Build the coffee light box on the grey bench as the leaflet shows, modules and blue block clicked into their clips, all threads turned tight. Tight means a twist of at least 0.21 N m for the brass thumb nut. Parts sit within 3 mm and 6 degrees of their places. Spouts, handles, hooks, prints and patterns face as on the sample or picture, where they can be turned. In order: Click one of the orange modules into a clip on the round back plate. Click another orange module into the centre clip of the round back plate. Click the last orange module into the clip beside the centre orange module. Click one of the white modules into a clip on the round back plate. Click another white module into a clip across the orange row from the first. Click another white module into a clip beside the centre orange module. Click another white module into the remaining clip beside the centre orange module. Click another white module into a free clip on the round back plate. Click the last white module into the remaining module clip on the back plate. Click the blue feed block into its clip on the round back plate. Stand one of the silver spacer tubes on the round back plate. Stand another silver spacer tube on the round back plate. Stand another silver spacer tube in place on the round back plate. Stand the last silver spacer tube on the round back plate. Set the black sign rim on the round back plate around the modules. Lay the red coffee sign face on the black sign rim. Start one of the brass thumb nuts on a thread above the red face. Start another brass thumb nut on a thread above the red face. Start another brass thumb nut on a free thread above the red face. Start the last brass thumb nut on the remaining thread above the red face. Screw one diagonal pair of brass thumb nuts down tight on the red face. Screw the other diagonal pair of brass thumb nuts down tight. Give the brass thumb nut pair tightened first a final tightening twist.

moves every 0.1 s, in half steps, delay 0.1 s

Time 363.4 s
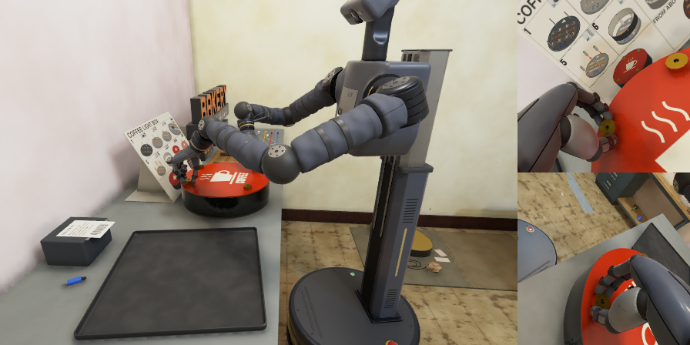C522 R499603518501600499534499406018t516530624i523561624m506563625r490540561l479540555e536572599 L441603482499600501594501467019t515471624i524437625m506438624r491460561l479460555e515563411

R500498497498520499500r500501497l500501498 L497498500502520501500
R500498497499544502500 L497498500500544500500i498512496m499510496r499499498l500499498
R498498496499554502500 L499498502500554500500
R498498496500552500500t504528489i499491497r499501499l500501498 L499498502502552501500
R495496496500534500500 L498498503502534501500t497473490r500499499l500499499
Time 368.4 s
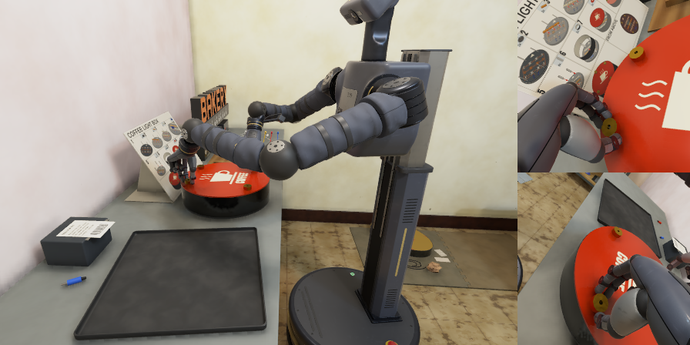C522 R498603517500600498481498402025t508524623i523563624m505564625r491540560l479539554e544570606 L440603482499600501565501424023t522474624i523433626m505440623r490459559l479460554e514560410

Rt501499500i500502500m500503500r500500501l501500501 Li500499500m500497500
Rt503501501i500503501m500502501r500500502l500500502 Lt500501500m500499500
Rt504502501m501502501r500501503l500500504 Lt498500500m501497500r500500501l500501501
Rt505502501i500503501r499501503 Lt496499501i501500500m501496501r500500502l500500502
Rr500500502 Lt495499500i501500499m501496501r500501503l500500502
Rr500500502l500500501 Lm501497501r500501503
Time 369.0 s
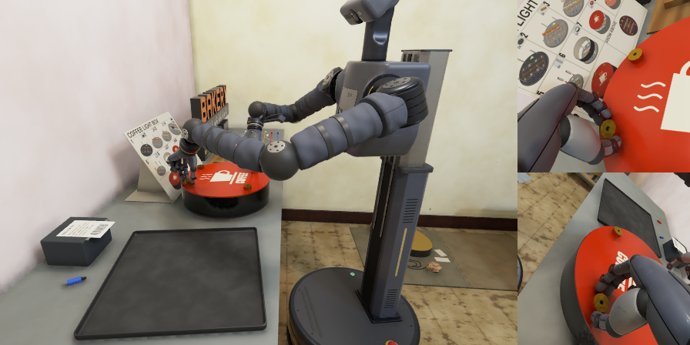C522 R498603517499600498480498402029t513524624i523568625m506568626r490541563l479539558e544570606 L440603483499600502564502423028t520476624i523431626m505435624r490460561l478461555e514560409

Rl500500501 Lt498500500r500500502l500500502
R500500500500486500500r500500502 L500500500500486500500t498500500r500500502
R502500501500468500500t501503500i500497500m500497500r500499501 L500500500500468500500t498498500i500501500m500502500r500499503l501501503
R502500501500444500500t501506500i500494500m500494500 L501500498498446499500t499495500i500504500m500504500
R500498500500424500500 L501500498498426499500t500495500m500504500
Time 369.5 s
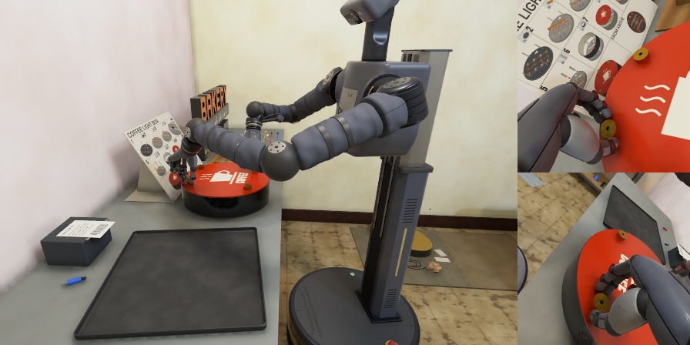C522 R499603517500600498492498400028t515525624i523568626m506568626r490541566l478539559e543570605 L440603483499600502573502431029t515476624i523431625m506432625r490460565l478461558e514561409

R500498500500436500500t500502499i500499499m500499499 L500500500500434500500t500495500i500504500m500504500
R498498499500468500500t499512496i500496498m500496497r500500499l501500499 L499500502502466501500t500501500i500504500m500504500
Rt498522493i499492497m500491496r500500497l501500497 Li500504500
Rt499528490i498488497m499487495 L500500500t501497499i500499500m500499500
R500498497500514500500i498490497r500500497l500500497 L500500500500514500500t502486497i500503499m500503498r500500498l500499499
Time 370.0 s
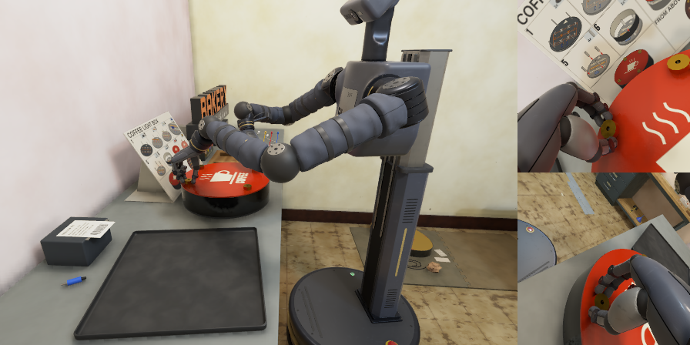C522 R499603518501600498534498406019t518529624i523561624m506564625r490540565l479539558e535571600 L440603482498600501595502468022t514474625i524437625m506438625r490460566l479461560e515562411

R498498496500538500500t498527490i499490497m500486495r500500497l500500498 L500500500500538500500t503477493i499507497m500508496r500500497l500500497
R498498496500554500500r500500497l500501498 L500498500500552500500t503473491i498511496m499511495
R495498496499556502500r500500497l501501498 L499498502500554500500t502473490i498512496m499511495r500500497l501500497
R495498496499554502500i498493497m499486494r500500497l500501498 L499498502500552500500t500473490i498514496m500511495r499500497
R495498496499552502500 L500498503502552501500t498473490l501499498
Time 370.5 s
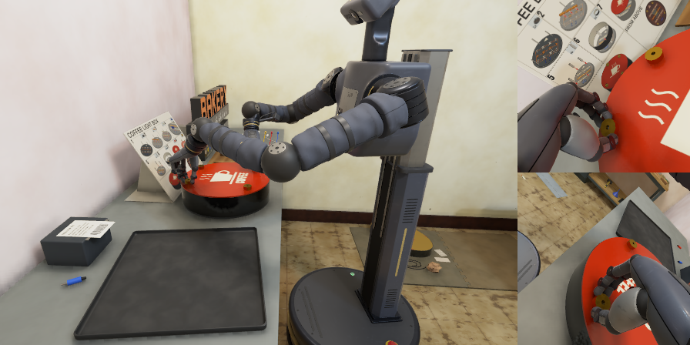C522 R499603518500600499502499400017t514529624i524558624m507564625r491540560l479540554e541570605 L440603482499600501579501438018t518471624i523436625m505439624r491460563l479461556e515561409

R494498498499550502500t506528489r499501498l500500498 L499498504503550500500t495474490i498515495r500500497l500500498
R493498499499548502500 L502498507501546498500t492474490l500500498
R493498499499536502500t505514496i499497499m499492497 L504498508500534500500t494487496i499508498m500504498r500500499l500500499
R493498499499518502500t502500500i500501500m500499500r501499501l500500501 Lt498500500i500501500m500499500r500500502l500500501
Rt503498500i500502500m500501500 L505498507501506498500t497502500i500499500m500497500
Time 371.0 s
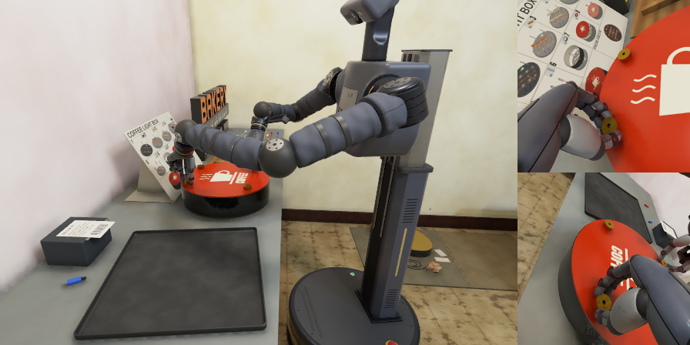C522 R499603517500600498462498408017t508529624i523557623m508565626r490541557l479541552e547569608 L440604482499600501548502412016t525470624i523435625m505442624r490460559l479461553e513559412

Rt503498500i500503500m500502500 Lt497503500i500497500m500495500
Rt502498500i500503500m500504500 Lt498503500i500496500m500496500
Rt502497500i500505501m499504500r500500502l500500502 Li500498500
Rt503498500i500507501m499502499r499500503l500499504 Lt499501500
Rt503500500i500507501r499500503
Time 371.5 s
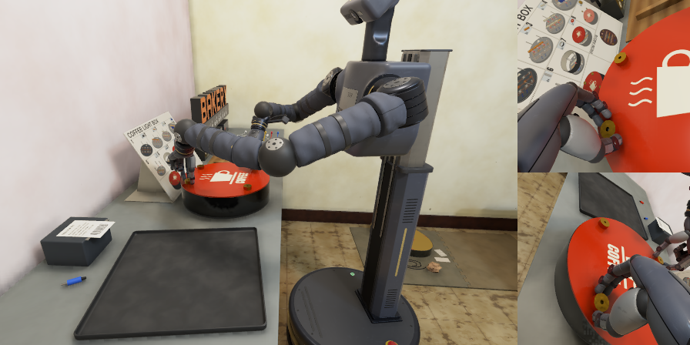C522 R498603517499600498459498409026t511525624i524563624m508569626r491539559l478541553e547569608 L440603483500600502545502411026t523474624i523431625m505436624r490460561l479461555e513559413

Ri500503501l501499504
Rt502501500r500500502
Rr500500502l500500502
Rr500500502 Lt498500500m501498500r500500501l501500501
Rr500500502l500500501 Lt496500500m501497501r500500502l500500502
R500498500t500497501i500503500m499503501 L500496500t495503500i500497500m501494501r500500503l500500504
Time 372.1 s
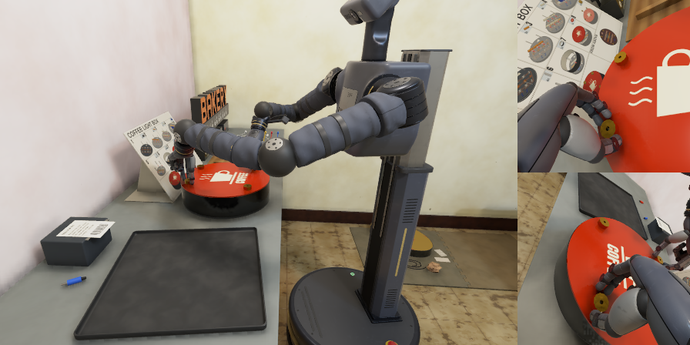C522 R498603517499600498459498409029t515525624i524568626m507569625r490539564l478539559e547569608 L440603483500600502545502411027t522475624i523431625m505435624r490460561l479461555e513559413

R500494500r500501501 L500494500t495504500m501495501l500500503
R500492500t500492500i500509500m500508500r500501501 L500490500t496509500i501492500m500491500r500500502
R500490500t501492500i500509500m500508500 L501484498t498509500i501492500m500491500r500500502l500500501
R500488500 L501466498
R500482500 L502442497i500497500
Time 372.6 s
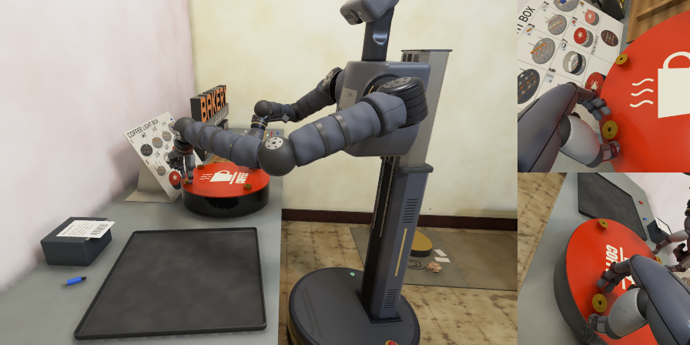C522 R498602517499600498459498409045t515517624i524577626m506577625r490540566l479539559e547569608 L440601483500600502545502411044t515483624i524424625m506424625r490460565l479461559e513559412

R502470501500502500500t500499500 L515428481500494500500t500501500
R500458503 L536428457500486500500
R499450504500504500500 L555442434498478499500
R498448509501510498500 L565458421498474499500e541492400
R494450521501516498500 L570472418498472499500e551490397
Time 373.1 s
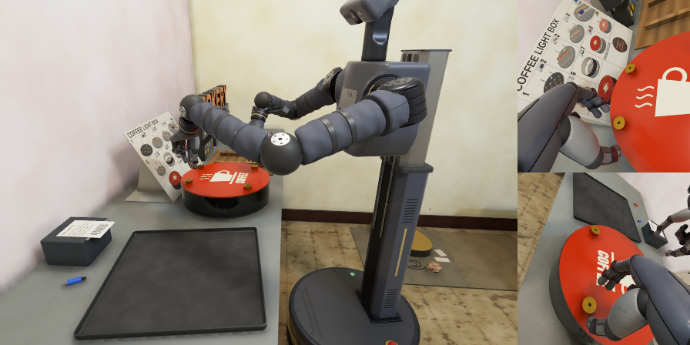C522 R498592518499600498457498410050t515514625i524579626m506579626r490540566l479539559e544566609 L448584474499600501554502416050t515486624i524421625m506421625r490460566l478461559e515554399

R489450533500522500500 L572476416500472497500
R489452540500528500500 L572476416500472497500
R489454543501530498500 L572476416500472497500
R487456546501532498500 L572474416500472497500
R485458547502534501500 L572474416500472497500
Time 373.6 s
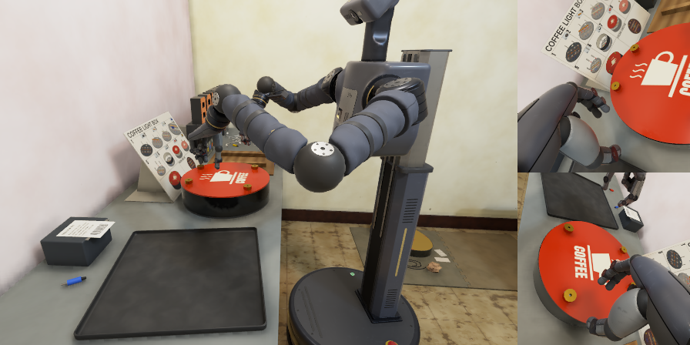C522 R495579527499600499438499422050t515514625i524579626m506579626r490540566l479539559e546557613 L467576451499600501575501433050t515486624i524421625m506421625r490460566l478461559e532551373

R487462546502534501500 L572476416498472499500
R488466544501532498500 L572476416498472499500
R489470540501528498500 L572474416500474497500
R488472534500526500500 L570476415500474497500
R490476528500522500500 L565478421500474497500
